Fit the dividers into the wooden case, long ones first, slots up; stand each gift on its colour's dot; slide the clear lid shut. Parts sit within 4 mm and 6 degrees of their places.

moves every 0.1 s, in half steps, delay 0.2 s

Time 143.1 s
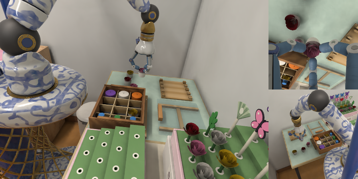C533 R516582425499600498599500486031t500476632i519511632m479512633e452474414

R481494392499496494500t500505497m507496496
R481498392499498494500t500505498i494496497
R480502394499498494500
R481504400499496494500
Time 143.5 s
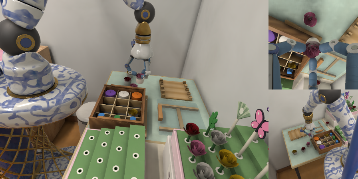C533 R512579403505600499599495489031t500475632i519511632m479511632e447466403

R482506410501498494500
R487510429501498496500
R492514450498498498500
R496510475t500505497i495495496
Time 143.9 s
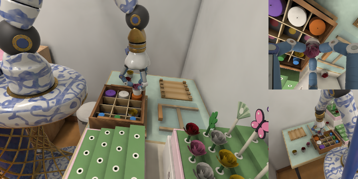C533 R508580385509600500599491490031t500475632i519511632m479511632e445461392

hold
hold
hold
hold
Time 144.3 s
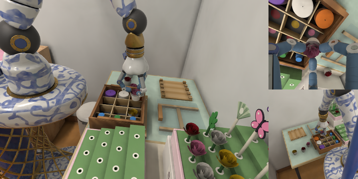C533 R507582378510599500599490491031t500475632i519511632m479511632e446461389

R500500500
R500508500
R500522502
R500536502
R500544500
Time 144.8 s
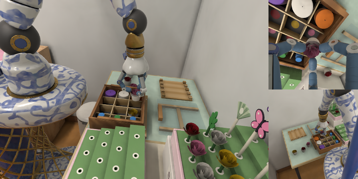C533 R507583378510599499599490491031t500475632i519511632m479511632e447461390

R500542500
R500538500
R500532500
R498524500t500506497i496494497m506496497
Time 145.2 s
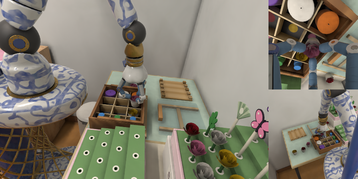C533 R507592378510600499599490491031t500475632i519511632m479511632e453465391

R500514500t500503498i498497498m503498498
R500506498t500499500i500501500m501500500
R500502500i500502500m499501500
Rt500498500i501502500m498501500
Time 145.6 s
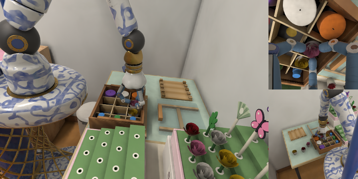C533 R507597378510600499599490491031t500475632i520510632m479511632e457467391

Rt500497500i502502500m497502500
Rt500498500i504502500m498501500
Ri503502500m499501500
Rm500501500
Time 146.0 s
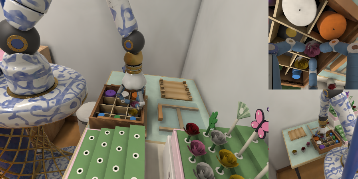C533 R507597378510599499599490491035t500473632i521511632m477512632e458467391

hold
hold
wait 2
R500478500
R499456504500502500500t500498500i502502500m498501500e466482509
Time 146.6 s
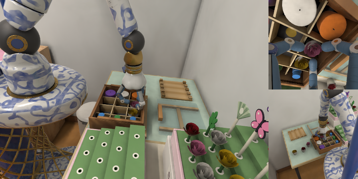C533 R507597378510599499599490491038t500472632i523513632m476513633e458467391

R497450522502508500500t500497500i503502500m497502500e456480519
R492456547502514502500i503502500e457486526
R490468577501522504500e460492536
R484480599501528506500e466500547
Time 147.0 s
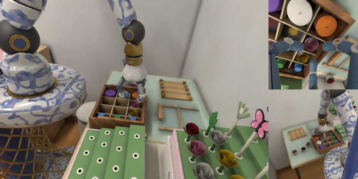C533 R506589381510600500599490487043t500470632i525515633m475515633e452464392

R483490609503530507500e473508552
R482496611503532507500
R482502611503532507500
R483506607503530505500
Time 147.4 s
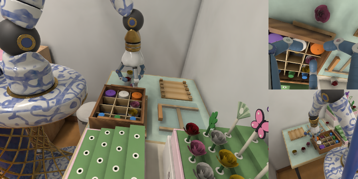C533 R503585402506600499594495468045t500470632i527515633m474515633e444464402

R484512599503528505500
R487516585503524505500
R490524561501518504500
R494528538502510502500
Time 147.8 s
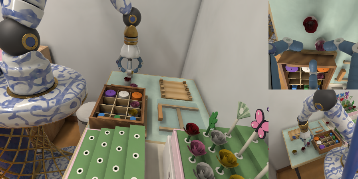C533 R499587424502600500585499448045t500470632i527515633m474515633e441468413

R497520516502506500500
hold
hold
hold
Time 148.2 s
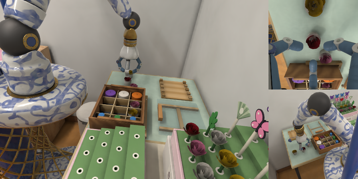C533 R498591431500600500582500442045t500470632i527515633m474515633e441472419

R500500500
hold
R500502500
R500518502
R501534504t500501500i498499500m502499500
R501540504t500503500i496497500m504497500
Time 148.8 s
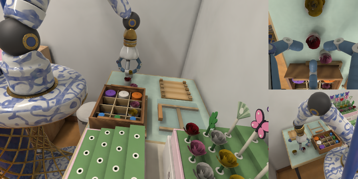C533 R498592431500600500581500442045t500470632i527515633m474515633e442472419

R500534502
R500520500t500504500i496498500m504498500
R500508500t500505500i496498500m504498500
Ri496498500m504498500
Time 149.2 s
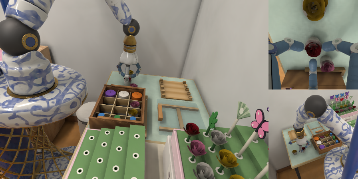C533 R498599432500600500581500442039t500472632i524513633m476513633e445476422

Rt500500501i499500500m500501500
Rt500500499i497498498m503498498
R500500500t500502498i495497497m505497497
R500498500
R500494500t500503499
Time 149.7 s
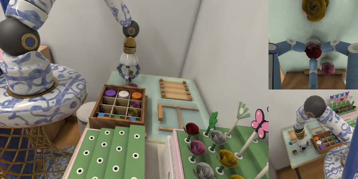C533 R498600432500600500581500442034t500475633i521512633m479513633e446476422

R500490500
R500476500t500504499i495498498m505497498
R500462500t500504498i494497497e479484493
R500446500t500505498m506496497e472478487
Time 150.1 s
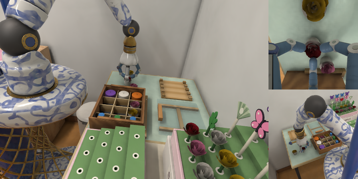C533 R499599432500600500581500442031t500475632i520511632m480511632e445476422

R499438496i493496497e471474479
R493440481500506502500
R484448459499512504500
R474460431499520504500
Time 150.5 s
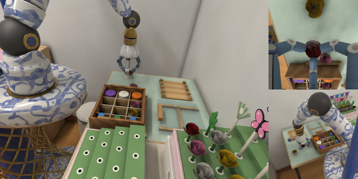C533 R498589431500600501581500442031t500475632i520511632m480512632e440471419

R468476408499526504500
R464486397499530506500
R462494395499532506500
R460498394497532506500
